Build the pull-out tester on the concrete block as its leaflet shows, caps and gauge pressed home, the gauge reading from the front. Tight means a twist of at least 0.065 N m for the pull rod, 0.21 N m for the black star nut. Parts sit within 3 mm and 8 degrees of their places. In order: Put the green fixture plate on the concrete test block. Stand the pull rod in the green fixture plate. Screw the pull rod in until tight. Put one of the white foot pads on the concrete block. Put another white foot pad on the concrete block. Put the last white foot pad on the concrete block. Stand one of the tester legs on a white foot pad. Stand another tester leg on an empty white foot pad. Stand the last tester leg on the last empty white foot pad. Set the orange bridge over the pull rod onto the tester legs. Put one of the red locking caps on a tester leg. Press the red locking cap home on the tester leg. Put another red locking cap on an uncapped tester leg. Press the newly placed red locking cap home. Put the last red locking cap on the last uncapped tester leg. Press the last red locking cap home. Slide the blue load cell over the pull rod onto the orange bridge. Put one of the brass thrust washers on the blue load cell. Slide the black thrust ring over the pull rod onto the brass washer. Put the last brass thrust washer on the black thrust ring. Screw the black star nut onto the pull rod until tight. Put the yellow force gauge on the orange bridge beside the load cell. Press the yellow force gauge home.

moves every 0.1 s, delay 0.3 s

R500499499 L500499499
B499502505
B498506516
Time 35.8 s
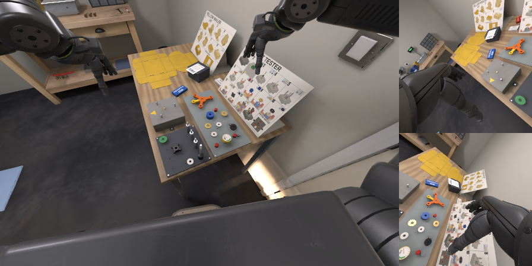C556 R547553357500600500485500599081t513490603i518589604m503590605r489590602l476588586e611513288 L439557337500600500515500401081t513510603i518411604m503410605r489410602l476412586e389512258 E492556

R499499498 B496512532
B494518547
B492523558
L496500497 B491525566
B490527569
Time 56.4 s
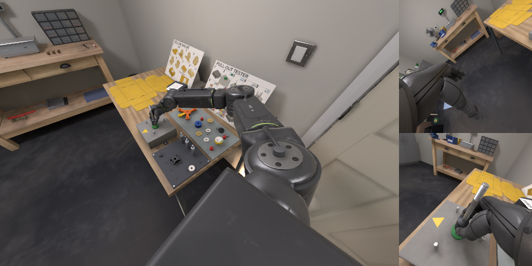C549 R443621383467591473438500579019t514522604i520554605m505554605r492536547l482535543e541565348 L388559268500600500575500433081t513510603i518411604m503410605r489410602l476412586e400514176 E452549

R500505498
hold
hold
hold
R501501498500515500500
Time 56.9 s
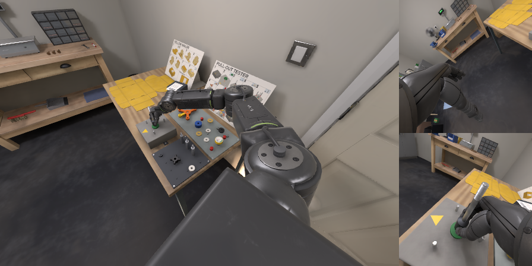C549 R443623383471594480438498579019t514522604i520554605m505553605r492536547l482535543e540565348 L388559268500600500575500433081t513510603i518411604m503410605r489410602l476412586e400514176 E452549

R502501497500530500500e497504499
R502501496500542500500
R501501496500546501500
R501500496501547501500e475511497
R500501496501546501500t500514496i499494498m500493497e468510496
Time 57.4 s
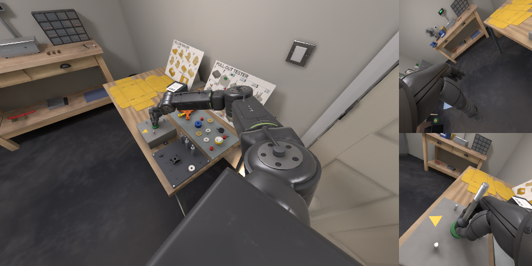C549 R443623383469594486455498589019t514522604i520554605m505553605r492536547l482535543e539566348 L388559269500600500575500433081t513510603i518411604m503410605r489410602l476412586e400514176 E452549

R500501497500545500500t500505499i499498499m500498499e462508495
R499501496500542500500t500499500i500501500m500501500e457495496
R500501497500532500500t500499500i500501500m500502500e463486498
R500500498t500498500i500502500m500502500
R501499499500508500500t500498500i500502500m500502500
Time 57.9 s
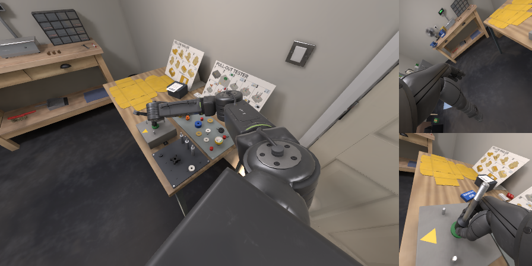C549 R443623383466594508519498598021t514521604i520555605m506554605r492536547l482535543e527569347 L388559269500600500575500433081t513510603i518411604m503410605r489410602l476412586e400514177 E452549

Rt500495500i500506500m500507500r500499501l500499501
Rt500494500i500507500m500509500r500499504
Rt499495500m500506500r500499503l500499503
Rt499498500r500499506
Rl501499505
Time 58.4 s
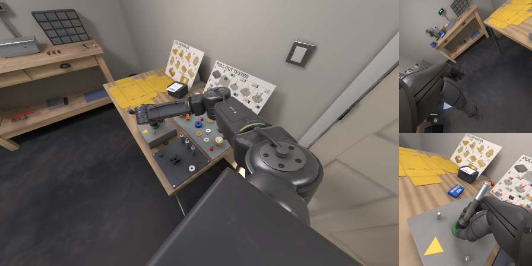C549 R443624382468594516540498591030t514517604i520560605m506560605r492535548l482535543e522566347 L388559268500600500575500433081t513510603i518411604m503410605r489410602l476412586e400514176 E452549

R501497500501497501500e502495502
R502492501501489505500r500500502l500500502e516491505
R502487501501480508500l500500502e529488507
R502483501500474507500
R502481501498469503500t500504500i499497501m500496500
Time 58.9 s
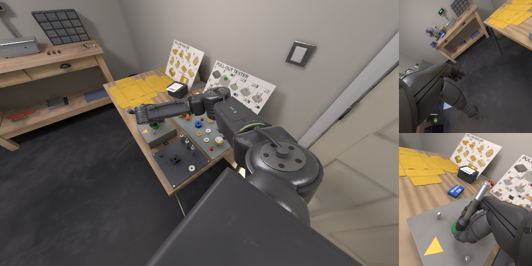C549 R443623382467593516539498592038t513514604i520564605m506565605r492534555l482533548e523564347 L388559268500600500575500433081t513510603i518411604m503410605r489410602l476412586e401514176 E452549

R501478502494462498500t500505500i499496501m500495500
R500475503490456495500t500505500i500496500m500495500
R499473504489452492500t500504500i500494500m500495500
R497472505489450490500t500504500i500495500m500495500
R495473504492448485500t500504500i500496500
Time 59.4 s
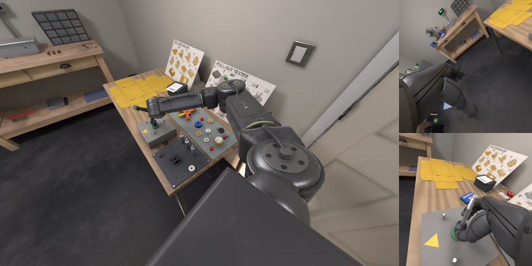C549 R443616382461592495497504600031t513518604i520561606m506561605r492534556l482533550e536558350 L388559268500600500575500433081t513510603i518411604m503410605r489410602l476412586e400514176 E452549

R493477501495447480500t500506499i500497499m500497499
R493480498499446477500t499500500i500499500m500499500
R493482495503446475500t500504499i500498499m500498499
R494483493506447475500t500499500i500501500m500501500e435482482
R496485492509446478500e441478480 Le500500501
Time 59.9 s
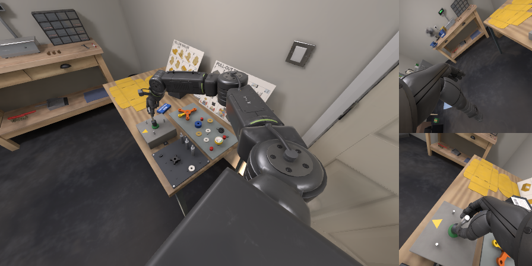C549 R443607384498594466434524571018t513524604i520554605m506555605r492534556l482533550e525553349 L388559268500600500575500433081t513510603i518411604m503410605r489410602l476412586e400514176 E452549

R498488493509440486500m500501501e455481482
R500492494506434494500e469488486
R502497495503429499500e477494490
R503499495501428500500e481496490
R504500495500427500500e481492488
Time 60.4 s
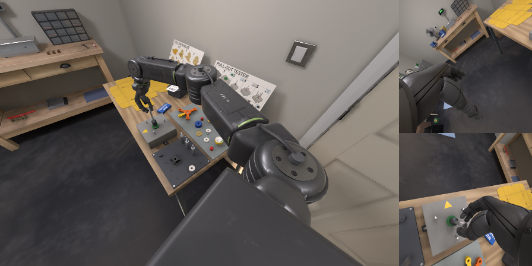C549 R442601382544589495411545508019t513523604i520555605m506555605r492534556l482533550e504546343 L388559268500600500575500433081t513510603i518411604m503410605r489410602l476412586e401514176 E452549

R505499495500427500500t500503500i500497500m500496500e480485488
R505498495500427500500t500504500i500496500m500495500e481480486
R506498497500427500500m500495500e483480486
R508498497500427500500t500503500i500496500m500495500e490482490
R508499498500434501500t500498500i500496500e497485495
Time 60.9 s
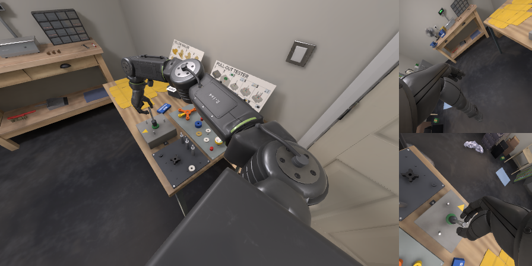C549 R442601382526589537450545427016t513525604i520554605m506553605r492534556l482533550e498540339 L388559268500600500575500433081t513510603i518411604m503410605r489410602l476412586e401514176 E452549

R507500498500456500500t500499500i500498500m500499499
R504500498500478500500t501510497i499497498m499495497r500500499l500500499
Rt502524491i498491496m499490494r500500497l500500498
R501500499500505500500t504533484i498486494m499485492
R500500499500527500500t504531484m499489494l501500498
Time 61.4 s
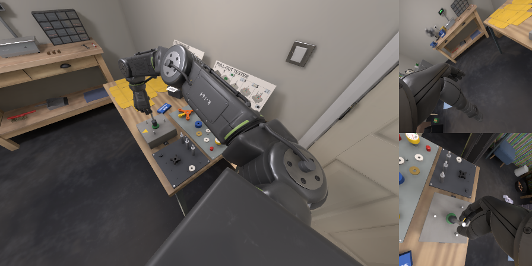C549 R443600382486589544525546415010t513526604i520549605m506547605r492534556l482533550e496533337 L388559268500600500575500433081t513510603i518411604m503410605r489410602l476412586e401514176 E452549

R498500500500548500500i497486494m500495498r500500498l501501498
R497500499499563500500t504528485i496489496m500494498r500500498
R498500500499568500500t504526487i496490496m499494498r500500498l500500498e501520504
R497501500500570500500t503521490i497491496m500496498r500500498l500500498e506517506
R497501500500570500500t503516493i498493497m500499499r500500498e512514509
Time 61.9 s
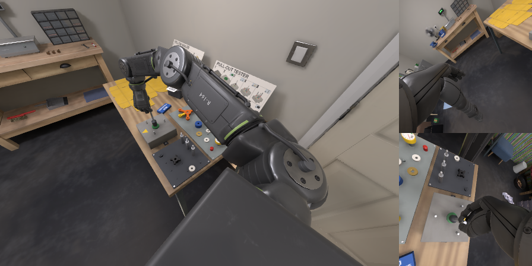C549 R443600382500589546499546411000t513533603i521545604m505538600r492534552l483534547e495536336 L388559268500600500575500433081t513510603i518411604m503410605r489410602l476412586e401514176 E452549

R497501501500571501500t502511496i498496498m500501501r500500498l500500498
R498500501501571501500t501507498i498498500m500503503r500501498
R499500502501571501500t501505499i499499500m500504503l500501499
R499501503501570501500t500504499i499500500m500505502
R500501503501570501500t500502499m501505502r499501500e513494506
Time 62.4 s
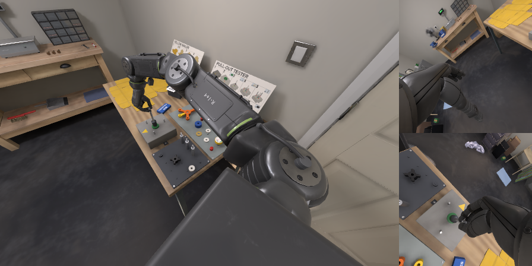C549 R443600383539589523424546453000t513533603i520545604m504537601r492534549l482534544e499540340 L388559268500600500575500433081t513510603i518411604m503410605r489410602l476412586e400514176 E452549

R501501503501570501500t500502500i499500500r499501501l500500501
R501501503500571501500t501503499i499499500e511497504
R502501503500571501500t501508498i499497499m500503502
R502501502501570500500t501506498i499498499r500500499
R503501502501570500500i499497499l500500499
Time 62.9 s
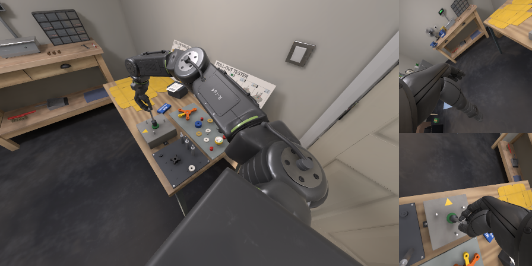C549 R443600383541589479421546540000t512531604i520547605m505539602r491535548l482535544e505536342 L388559269500600500575500433081t513510603i518411604m503410605r489410602l476412586e400514176 E452549

R503501501501570500500t501504499i499498500
R504501501501571500500
R504501500500571500500r500500501l501500501
R504501499500570500500t500503499i499499499m501504502
R504501499500570500500t500500499i499502500m501508503r500499503l501499502e488497494
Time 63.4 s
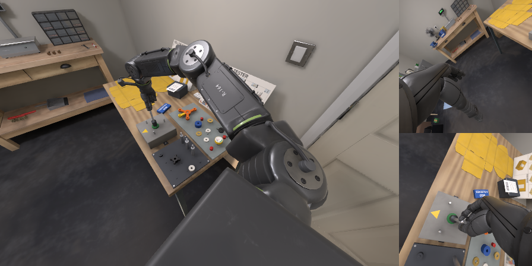C549 R443600383504589455492546589000t513532604i520546605m504538602r491535548l482535544e506533343 L388559269500600500575500433081t513510603i518411604m503410605r489410602l476412586e400514177 E452549

R503501498500563499500t500495500i500506500m501513503r500499504l501498503
R503501499500544499500t500492501i500508501m501516504r500499503l500499502
Rt500493501i500508501m501517504l500499503
Ri499505500m501514503r500500502l500500501
Ri499502500m500507501l500500501
